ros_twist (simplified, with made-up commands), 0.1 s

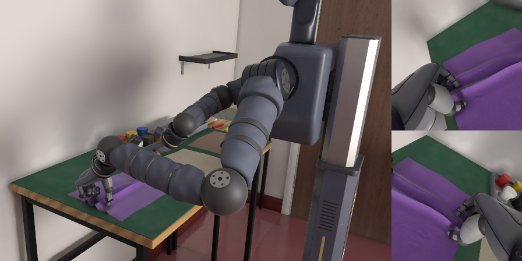R 426 232 16, -1 20 -98, 100 -7 -3, 17, tips 15 25 124, 16 71 125, 7 43 74, -10 40 66, -22 39 60. L 444 422 16, -4 -20 -98, -100 7 3, 18, tips 15 -23 124, 15 -70 125, 6 -43 74, -9 -40 65, -22 -40 59. Base. Camera -226 1129 541, 45 -84 -31, -87 -49 5

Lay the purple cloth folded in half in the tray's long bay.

right_twist: {linear: {x: 0.000, y: 0.000, z: 0.000}, angular: {x: 0.00, y: 0.00, z: 0.00}}
right_gripper: {position: 0.011}
right_thumb: {thumb_x: 0.000, thumb_y: 0.016, thumb_z: 0.000}
right_index: {index_x: 0.000, index_y: -0.018, index_z: 0.000}
right_middle: {middle_x: 0.000, middle_y: 0.000, middle_z: 0.000}
right_ring: {ring_x: 0.000, ring_y: 0.000, ring_z: 0.000}
right_little: {little_x: 0.000, little_y: 0.000, little_z: 0.000}
left_twist: {linear: {x: 0.000, y: 0.000, z: 0.000}, angular: {x: 0.00, y: 0.00, z: 0.00}}
left_gripper: {position: 0.013}
left_thumb: {thumb_x: 0.001, thumb_y: -0.014, thumb_z: 0.000}
left_index: {index_x: 0.001, index_y: 0.023, index_z: 0.001}
left_middle: {middle_x: 0.000, middle_y: 0.000, middle_z: 0.000}
left_ring: {ring_x: 0.000, ring_y: 0.000, ring_z: 0.000}
left_little: {little_x: 0.000, little_y: 0.000, little_z: 0.000}
cmd_vel: {linear: {x: 0.000, y: 0.000}, angular: {z: 0.00}}
